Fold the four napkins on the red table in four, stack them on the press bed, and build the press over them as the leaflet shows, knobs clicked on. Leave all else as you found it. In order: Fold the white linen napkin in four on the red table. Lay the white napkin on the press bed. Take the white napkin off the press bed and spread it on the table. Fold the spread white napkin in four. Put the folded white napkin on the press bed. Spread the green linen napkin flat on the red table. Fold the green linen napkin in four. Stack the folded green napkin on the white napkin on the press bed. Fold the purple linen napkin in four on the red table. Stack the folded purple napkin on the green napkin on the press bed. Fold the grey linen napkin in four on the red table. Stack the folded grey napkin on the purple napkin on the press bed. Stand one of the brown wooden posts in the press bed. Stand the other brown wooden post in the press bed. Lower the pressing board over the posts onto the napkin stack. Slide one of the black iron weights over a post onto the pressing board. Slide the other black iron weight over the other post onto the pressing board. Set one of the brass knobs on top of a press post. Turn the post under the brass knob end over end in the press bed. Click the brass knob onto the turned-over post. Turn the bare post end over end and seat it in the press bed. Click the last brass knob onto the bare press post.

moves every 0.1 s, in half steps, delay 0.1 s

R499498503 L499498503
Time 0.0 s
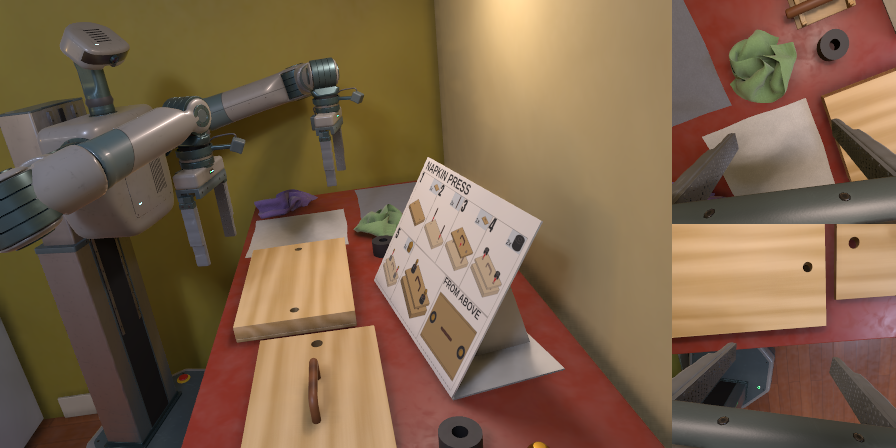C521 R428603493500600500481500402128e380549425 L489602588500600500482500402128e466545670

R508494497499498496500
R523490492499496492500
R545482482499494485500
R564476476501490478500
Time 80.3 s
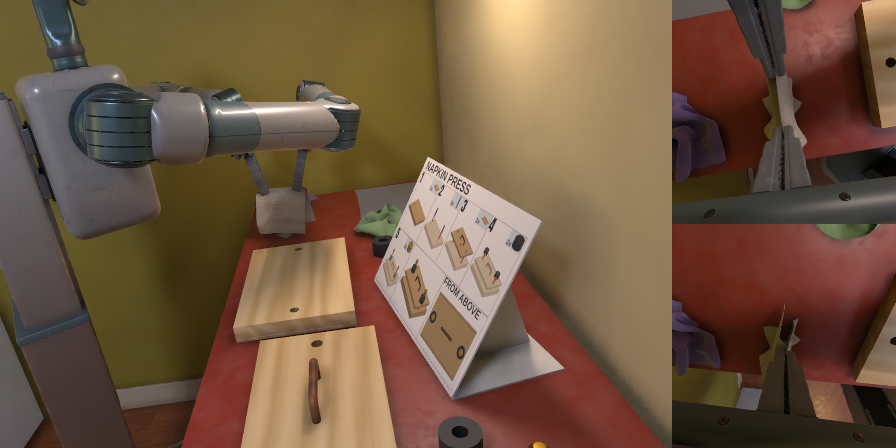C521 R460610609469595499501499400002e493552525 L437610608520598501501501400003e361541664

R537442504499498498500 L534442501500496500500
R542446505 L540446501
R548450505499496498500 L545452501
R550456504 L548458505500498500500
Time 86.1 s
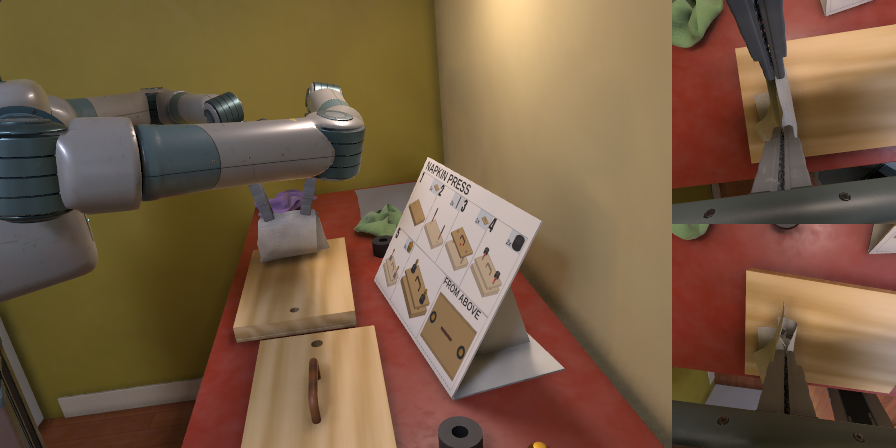C521 R469608544470595499504500400002e492550459 L448608543520598501505500400003e374541602

hold
hold
hold
hold
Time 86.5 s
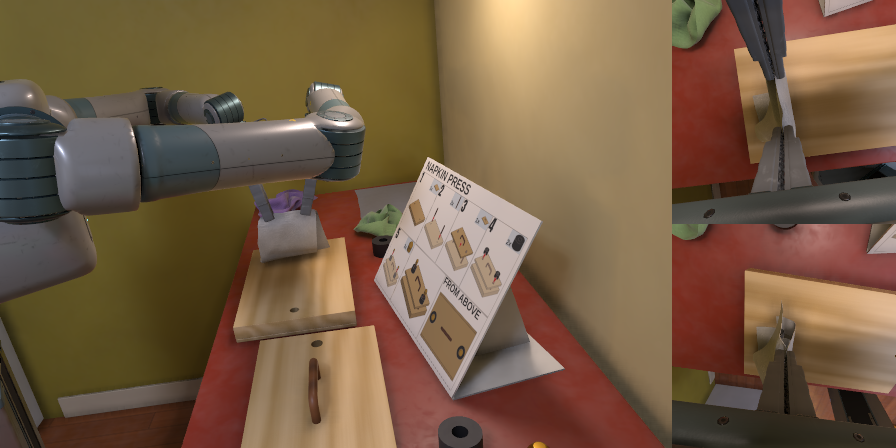C521 R469608544469595499504500400002e492550460 L448608543520598501505500400003e374541601

hold
hold
hold
hold
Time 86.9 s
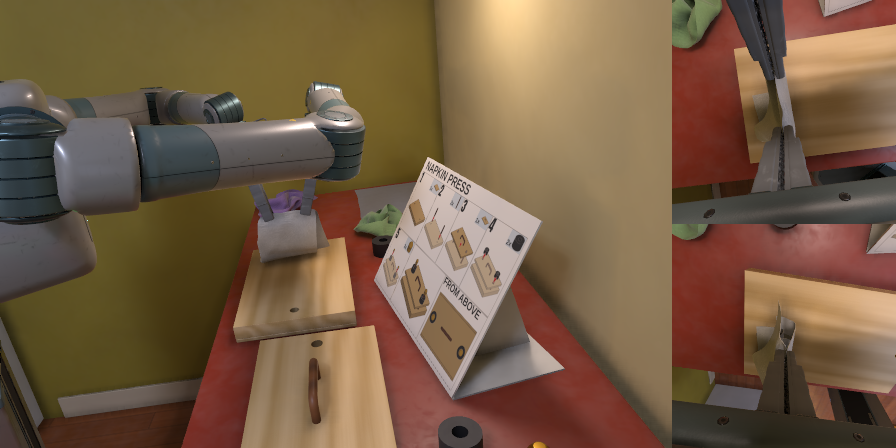C521 R469608544469595499504500400002e492550459 L448608543520598501505500400003e374541602

hold
R501502489503500501500 L501500489502500499500
R499504479506500500500 L500504481506500500500
R501510466509500501500 L500510468511500501500
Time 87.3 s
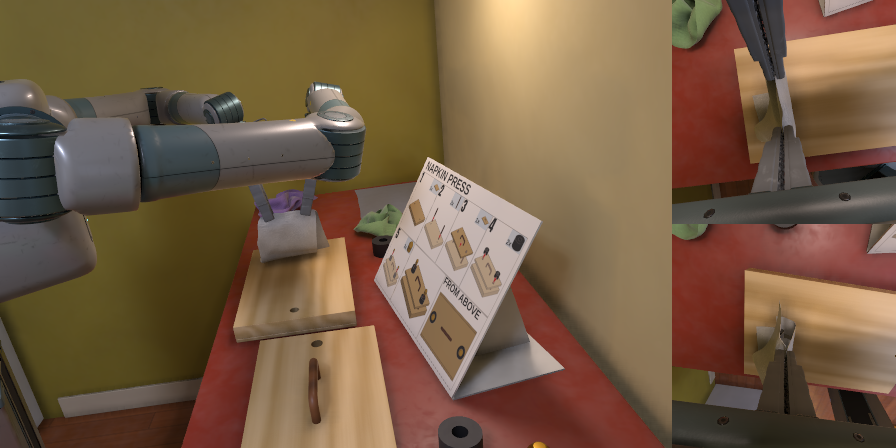C521 R469609543469595500504501400002e493551458 L448609542520598502505501400003e375541601

R500512458513500500500 L501514460513500500500
R501516455513500502500 L501516455513500500500
R501516453513500502500 L501518453513502500500
R500518456513500502500 L501518453513502500500
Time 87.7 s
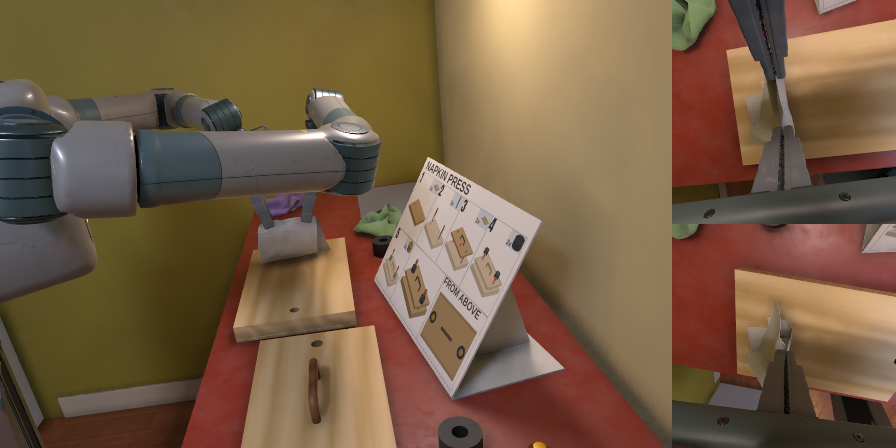C521 R470611536469595507504509400002e498555447 L448611535520598509505508400003e384543597

R501518455513500500500 L500518456515500499500
R500520456513500502500 L500520456515500501500
R501522455515500501500 L501520455515500501500
R501522455515500501500 L501520455515500501500
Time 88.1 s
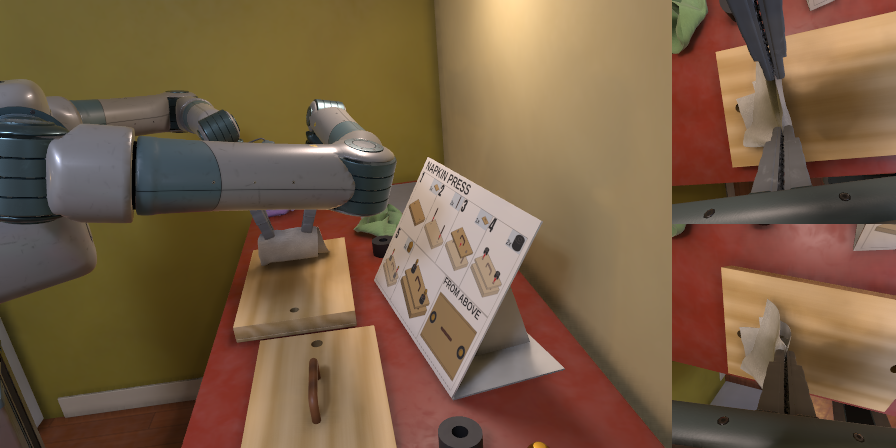C521 R470615529469594514504516401002e502560436 L448615528520597517504516401003e395545591

R500522456517500500500 L500520458517500500500
R500522458517500500500 L500522458517500500500
R498522458517500500500 L498524458517502500500e566510446
R501524460517500500500 L500524458517500500500e569498442
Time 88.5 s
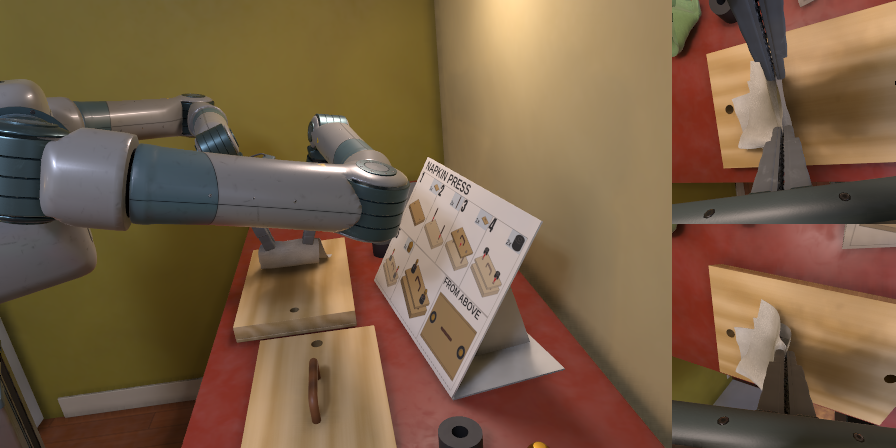C521 R470619522469592523504526403002e504565423 L449619522520595526504526403003e406548583

R501524460517500500500 L499524460517500500500e570482440
R501526460517500500500 L499524460517500500500e572474433
R500526462518500502500 L500524462517500500500e571468429
R498526463518500502500 L500526462517500500500e571466423
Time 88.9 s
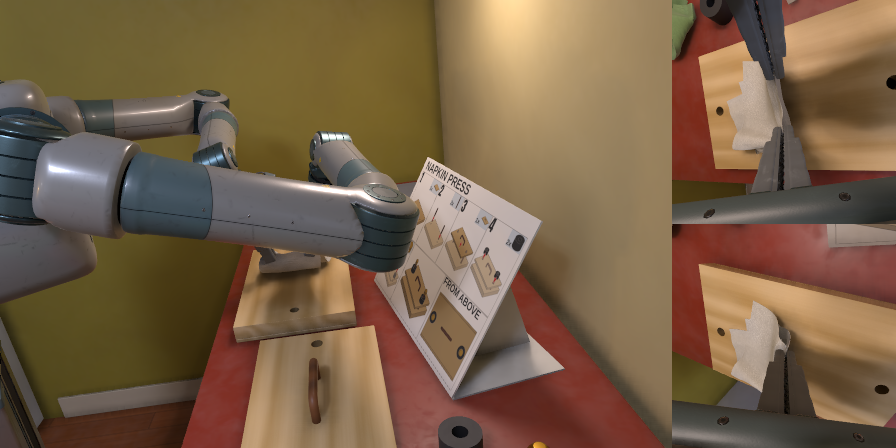C521 R471623516468589532504535406002e504570411 L449623515519592535504535406003e418544572

R500526464520500502500 L500526462517500500500e567470420
R500526462519500500500 L498526463517500500500e562486415
R500526464519500500500 L498526465517500500500e556490417
R499524466517500500500 L499524466517500500500e552484419
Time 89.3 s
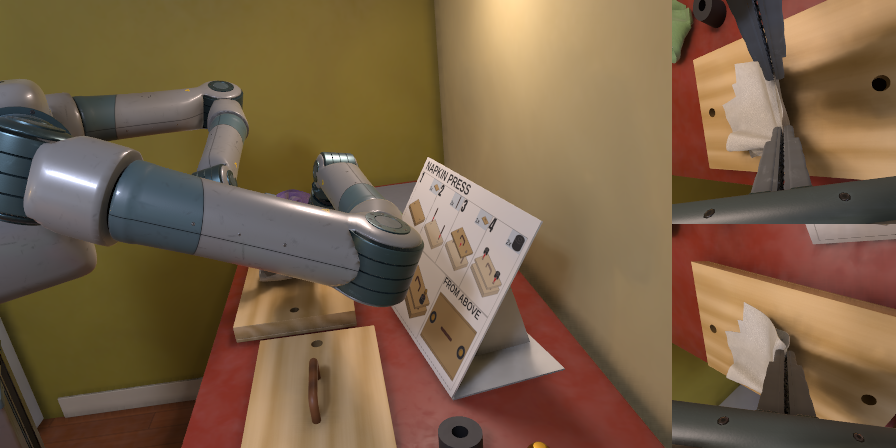C521 R471628510468585542504545411002e503575398 L449628509519588544504545411003e429541558

R498524471515500501500 L498522471515500501500e543492424
R498518475513500500500 L498518475513500500500
R498514482 L498514482509500501500
R499508490506500500500 L497508491
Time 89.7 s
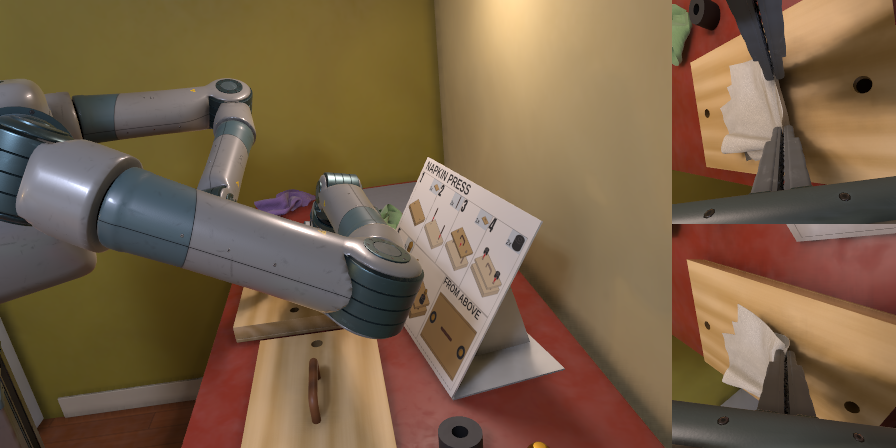C521 R471631505467582548503552414002e501578389 L450631504519584551504552415003e436541547

hold
hold
L497500499
hold
hold
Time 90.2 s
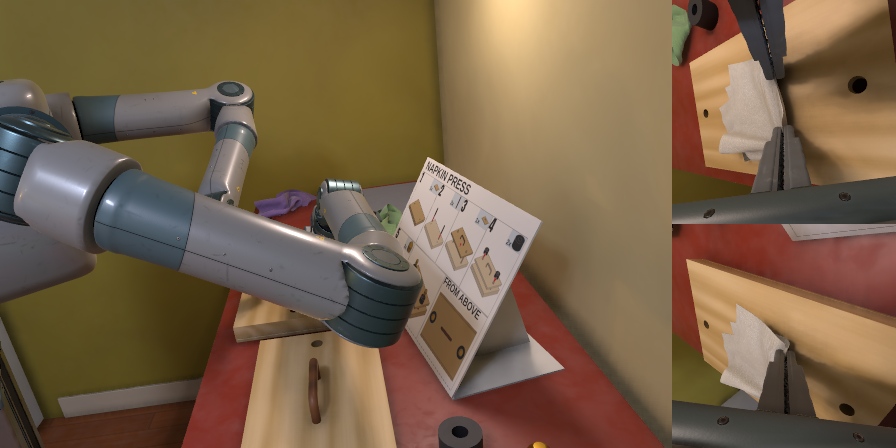C521 R471632505467581549503553415002e500579387 L449632504518583552503552415003e436541546

hold
hold
R494498502 L494500502
hold
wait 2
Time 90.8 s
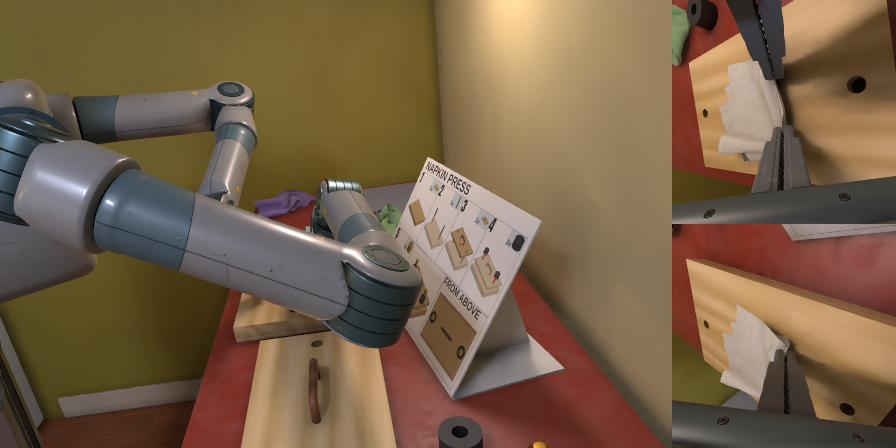C521 R471632505467581549503553415002e500579387 L449632504518583552503552415003e436541546

hold
R497496499500500500510 L497498499502500499504
R499496496500500500508 L499496496502500499507
R500494494 L498494494
